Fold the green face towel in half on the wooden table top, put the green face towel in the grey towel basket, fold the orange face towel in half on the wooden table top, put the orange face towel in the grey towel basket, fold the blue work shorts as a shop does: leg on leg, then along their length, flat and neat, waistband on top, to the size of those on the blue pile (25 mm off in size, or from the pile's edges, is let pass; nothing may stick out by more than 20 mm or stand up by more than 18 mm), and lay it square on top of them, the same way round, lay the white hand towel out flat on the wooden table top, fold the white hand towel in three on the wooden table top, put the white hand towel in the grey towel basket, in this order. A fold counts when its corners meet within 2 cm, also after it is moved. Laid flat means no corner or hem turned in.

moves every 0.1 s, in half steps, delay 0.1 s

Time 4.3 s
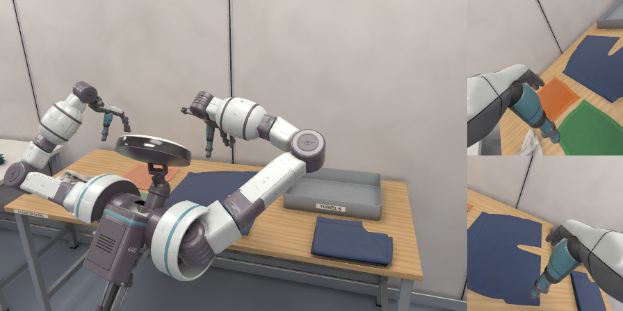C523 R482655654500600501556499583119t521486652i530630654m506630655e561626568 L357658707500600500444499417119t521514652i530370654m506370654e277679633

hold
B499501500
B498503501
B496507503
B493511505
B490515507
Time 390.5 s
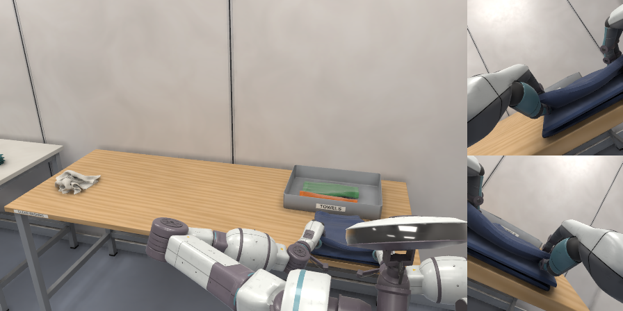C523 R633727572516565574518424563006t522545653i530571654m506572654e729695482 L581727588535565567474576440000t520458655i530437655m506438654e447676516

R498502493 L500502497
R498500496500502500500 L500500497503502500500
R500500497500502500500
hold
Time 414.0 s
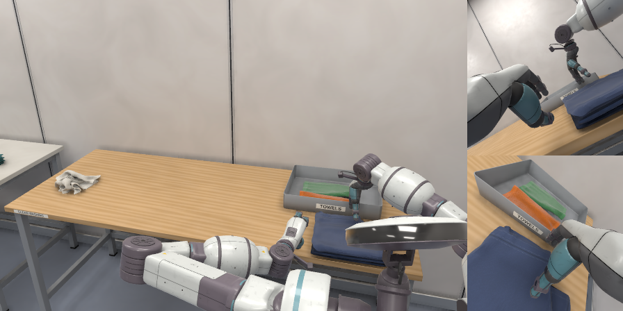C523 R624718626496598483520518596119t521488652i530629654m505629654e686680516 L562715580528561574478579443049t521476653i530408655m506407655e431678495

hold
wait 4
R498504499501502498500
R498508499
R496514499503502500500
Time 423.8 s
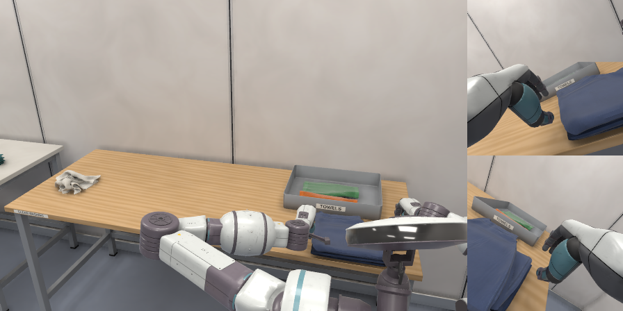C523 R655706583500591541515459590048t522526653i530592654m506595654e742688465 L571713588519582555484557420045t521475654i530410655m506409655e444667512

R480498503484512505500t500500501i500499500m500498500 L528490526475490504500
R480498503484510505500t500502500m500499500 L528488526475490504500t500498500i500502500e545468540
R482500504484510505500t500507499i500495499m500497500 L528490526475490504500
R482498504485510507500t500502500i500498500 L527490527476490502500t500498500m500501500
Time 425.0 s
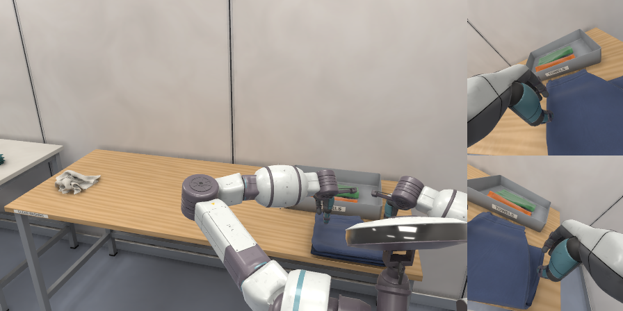C523 R643707584493599510539493592036t522532653i530586654m506589654e727682486 L587708602507599508502508400037t522471654i530414655m506413655e473648533

Rt500504500i500497500m500497500 Le508504506
Rt500497500i500501500m500499500
R498500499
Rt500495501
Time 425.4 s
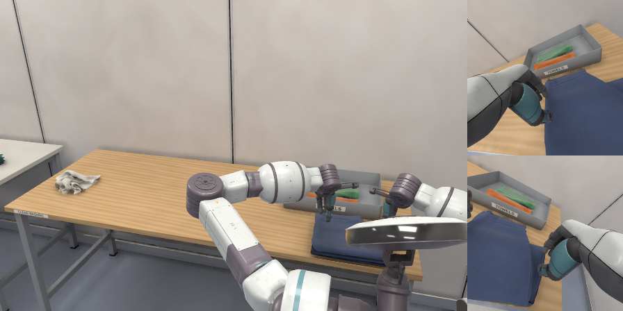C523 R642707584492599507540497591030t522535652i530583654m506586654e726682487 L588708603507600504503503400037t522471654i530414655m506413655e476649535

L500498500
hold
hold
B501501500
B501503500
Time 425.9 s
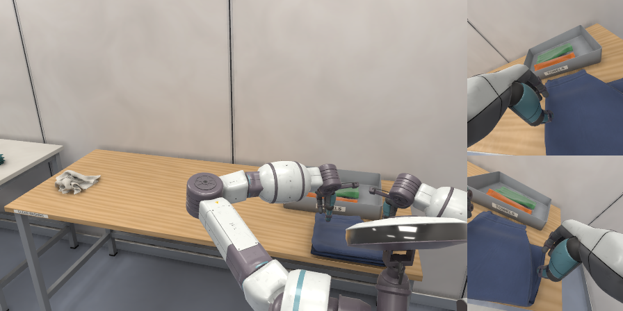C523 R642706584492599507540497591036t521530653i530586654m506586654e726682487 L589708603507600504503504400037t522471654i530414655m506413655e476649535

B502504501
B502505501
B503507501
B503508501
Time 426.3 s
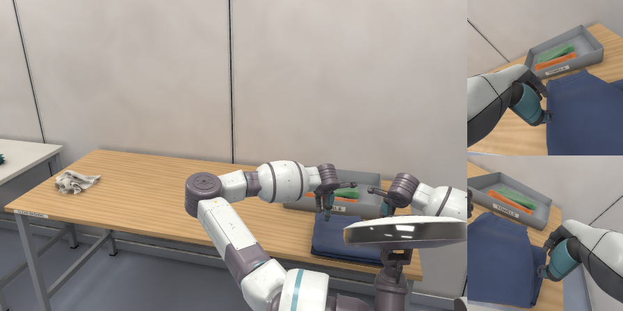C523 R641706585492599507540496592036t521530653i530586654m506586654e725682489 L587707604507600504504504400037t522471654i530414655m506413655e474649536

B504509502
B505511502
B506512502
B506513502
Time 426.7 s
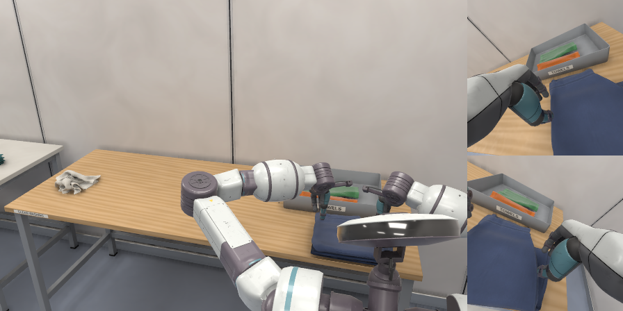C523 R637706588492599508540496592036t521530653i530586654m506586654e721682492 L583707607507600504504504400037t522471654i530414655m506413655e471649538

B506514502
B507516502
B508517503
B508519503
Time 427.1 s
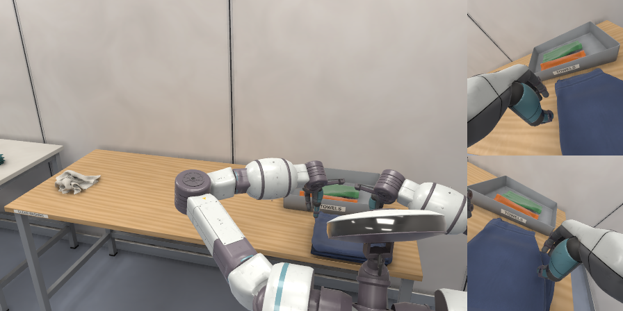C523 R631706593492599507539496592036t521530653i530586654m506586654e716682497 L577707611507600504505504400037t522471654i530414655m506413655e465649542

B509520503
R500500500 B509521503
L500500500 B510522504
B510523504
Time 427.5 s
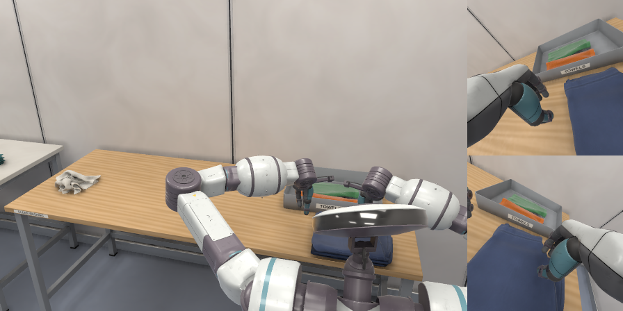C523 R622706599492599507538496592036t521530653i530586654m506586654e708682504 L568708617507600504506504400037t522471654i530414655m506413655e457649546

B511524504
B512525504
B512527504
B512528504
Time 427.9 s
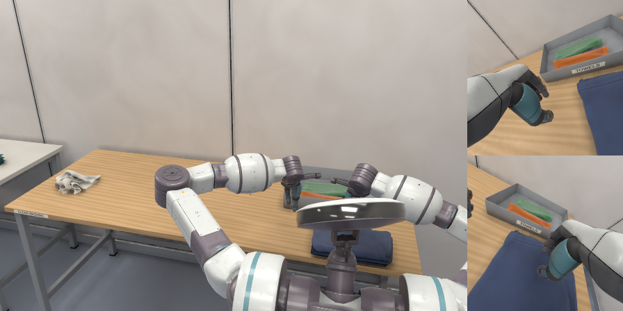C523 R611706606491599507537496593036t521530653i530586654m506586654e698682512 L557708623507600504507504400037t522471654i530414655m506413655e447649552

B513529504
B513530505
B514531505
B514531505
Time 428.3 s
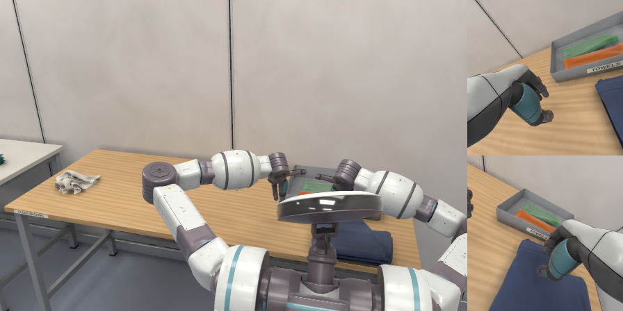C523 R599706615491599507536496593036t521530653i530586654m506586654e687682522 L544707631507600504508504400037t522471654i530414655m506413655e435649559

B514532505
B515533506
B515535506
B516535506
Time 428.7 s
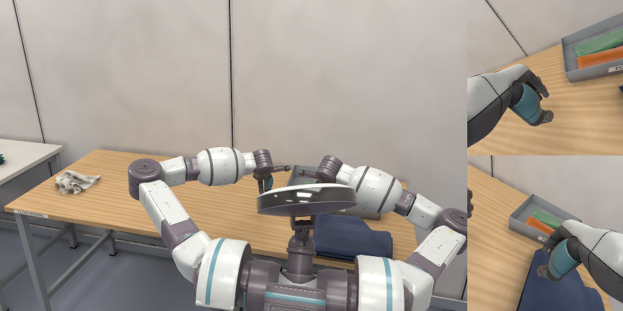C523 R584706625491599507535496594036t521530653i530586654m506586654e673682533 L529708640507600504509504401037t522471654i530414655m506413655e421649566

B516536505
B516537506
B516538506
B517538506
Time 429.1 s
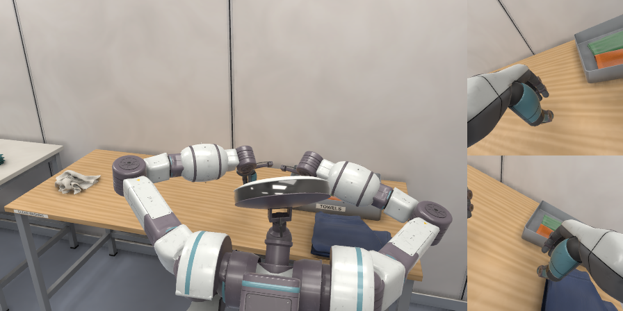C523 R568706635491599507533497594036t521530653i530586654m506586654e658682545 L513708650507600504511504401037t522471654i530414655m506413655e405649574

B518538506
B518539506
B518540506
B518541506
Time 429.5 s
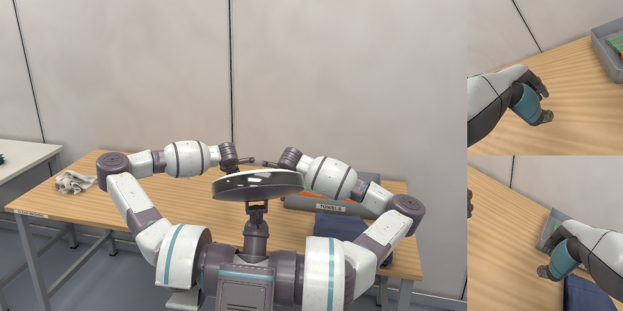C523 R552706645491599507532496595036t521530653i530586654m506586654e642682558 L497708659507600505513504401037t522471654i530414655m506413655e389649582

B518541507
B518541507
B518542507
B519542506
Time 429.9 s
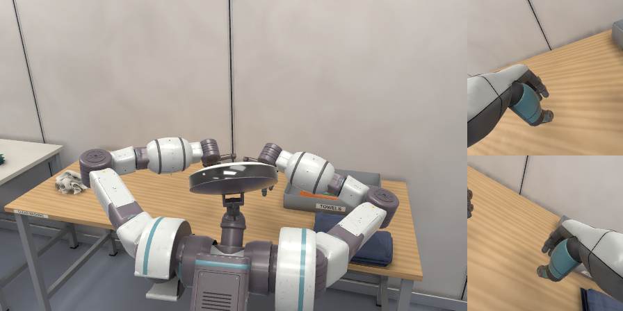C523 R530706658491599506530496595036t521530653i530586654m506586654e625682571 L475708670507600505515504401037t522471654i530414655m506413655e371649590

B519543507
B519543507
B519543507
B519543507
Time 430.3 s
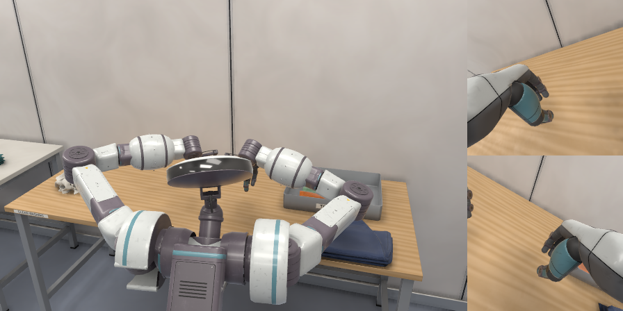C523 R513706668491599506528497596036t521530653i530586654m506586654e606682584 L457708679506600505517504401037t522471654i530414655m506413655e352649598

B519543507
B519544507
B519544507
B519544507
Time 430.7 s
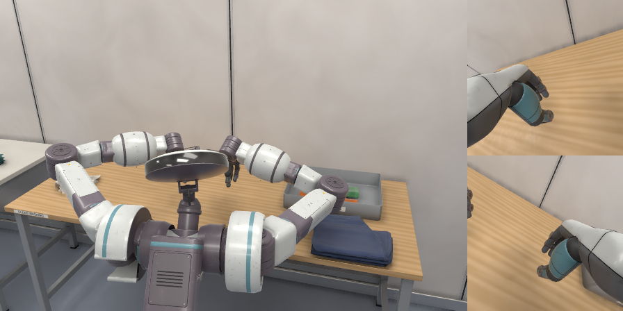C523 R490706680491599506526497597036t521530653i530586654m506586654e587682597 L434708690506600505519504402037t522471654i530414655m506413655e333649606

B520543507
B520543507
B519543507
B519543506
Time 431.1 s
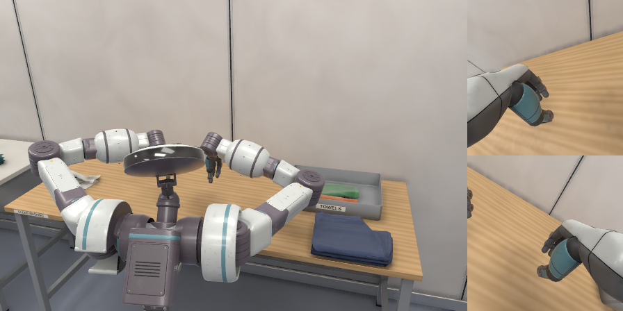C523 R468706691491599506524496597036t521530653i530586654m506586654e568682610 L412708700506600505521504402037t522471654i530414655m506413655e313649614

B519543506
B519543507
B519543507
B519543507
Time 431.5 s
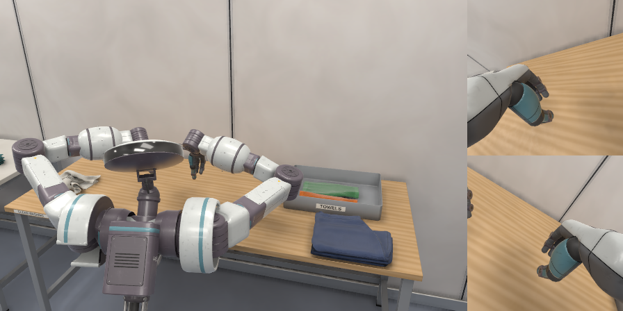C523 R448706701490599506522496597036t521530653i530586654m506586654e549682622 L391708709506600505523504403037t522471654i530414655m506413655e294649621

B518542507
B518541507
B518541506
B518541506
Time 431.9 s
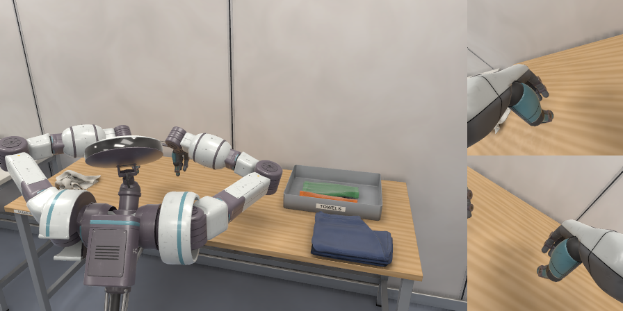C523 R427706711490599505520497598036t521530653i530586654m506586654e529682634 L370708718506600505525504403037t522471654i530414655m506413655e275649627

B518540506
B518539507
B517539506
B517538506
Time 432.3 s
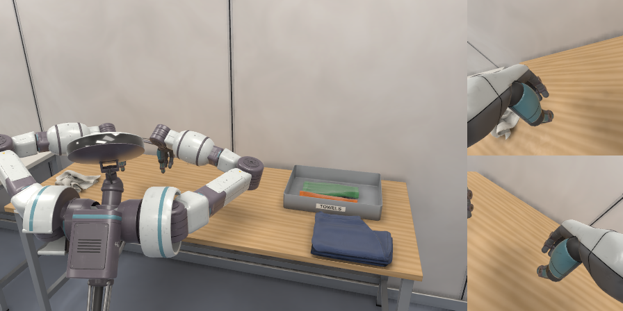C523 R407706720490599505518497598036t521530653i530586654m506586654e511682644 L350708726506600505526504404037t522471654i530414655m506413655e256649634

B517537506
B516537506
B516536506
B516535505
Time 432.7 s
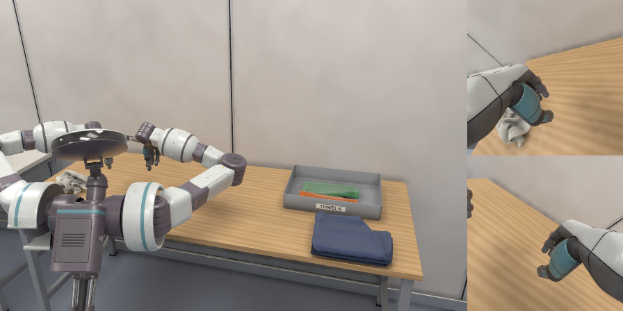C523 R390706727490599505517496599036t521530653i530586654m506586654e493682654 L334708732506600506528504404037t522471654i530414655m506413655e239649639

B515534506
B515534505
B514533505
B514532505
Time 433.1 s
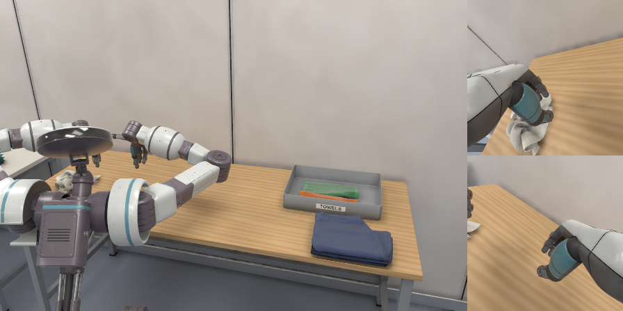C523 R371706735490599505515497599036t521530653i530586654m506586654e477682663 L314708739506600506530504405037t522471654i530414655m506413655e223649643

B514531505
B514530505
B513529505
B512528505
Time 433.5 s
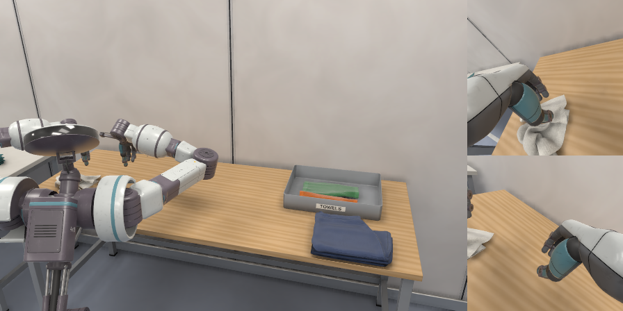C523 R355706741490599505513496599036t521530653i530586654m506586654e462682670 L298708744506600506531504405037t522471654i530414655m506413655e208649648

B511526504
B511525504
B511524504
B511524504
